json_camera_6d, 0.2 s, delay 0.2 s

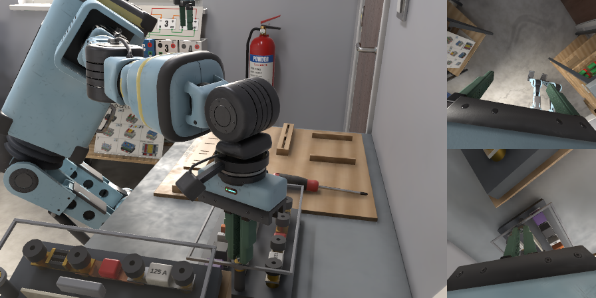R 24 143 605, 0 92 38, -82 -22 53, 9. L -146 -487 1688, 0 92 39, 30 37 -88, 110. Base. Camera 1255, 0 -92 -39
{"right": {"position": [0.024, 0.143, 0.605], "rotation": [-0.576, 0.316, -0.754, -0.818, -0.219, 0.533], "gripper": 0.009}, "left": {"position": [-0.146, -0.487, 1.688], "rotation": [0.953, -0.118, 0.279, 0.303, 0.371, -0.878], "gripper": 0.110}, "base": [0.000, 0.000, 0.000]}

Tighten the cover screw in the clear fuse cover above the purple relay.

{"right": {"position": [0.023, 0.143, 0.604], "rotation": [-0.998, 0.026, -0.060, -0.066, -0.377, 0.924], "gripper": 0.000}, "left": {"position": [-0.146, -0.487, 1.688], "rotation": [0.953, -0.118, 0.279, 0.303, 0.371, -0.878], "gripper": 0.110}, "base": [0.000, 0.000, 0.000]}
